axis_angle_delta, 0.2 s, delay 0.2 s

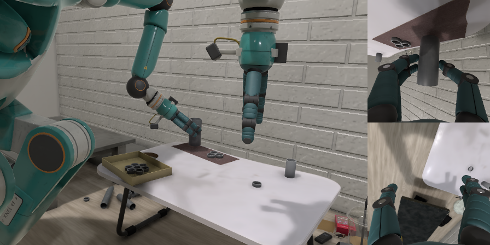R 557 106 459, 0 0 -100, 0 100 0, 126, tips 0 -75 146, 12 74 147, -12 74 147. L 357 544 330, 72 35 -60, -45 89 -1, 36, tips 0 27 145, 12 -26 146, -12 -27 146. Camera 572 -382 560, -26 94 -21, 96 27 3

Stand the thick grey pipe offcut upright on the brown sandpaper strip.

left position: 0.0 0.0 -0.9; rotation: 0.68 -0.73 -0.05 0.2; gripper: 2.1; thumb: 0.0 -1.2 -0.3; index: 0.0 0.9 -0.2; middle: 0.0 0.9 -0.2
